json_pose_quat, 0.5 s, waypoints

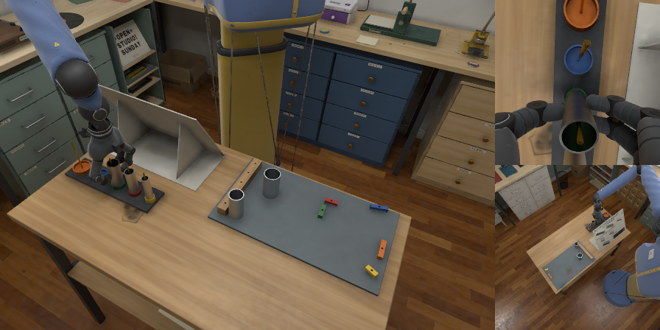R 473 -642 69, -9 -4 -100, -73 69 4, 27, tips 0 -27 158, 15 21 160, -15 24 160. Base. Camera 1317 -474 853, -68 22 -70, 28 96 3
{"arm": {"position": [0.473, -0.642, 0.069], "rotation": [0.046, 0.395, -0.917, 0.000], "gripper": 0.027, "thumb": [0.000, -0.027, 0.158], "index": [0.015, 0.021, 0.160], "middle": [-0.015, 0.024, 0.160]}, "base": [0.000, 0.000, 0.000]}

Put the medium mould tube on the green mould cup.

{"arm": {"position": [0.474, -0.642, 0.064], "rotation": [0.016, 0.397, -0.918, -0.013], "gripper": 0.012, "thumb": [0.000, -0.013, 0.153], "index": [0.015, 0.008, 0.154], "middle": [-0.015, 0.010, 0.153]}}
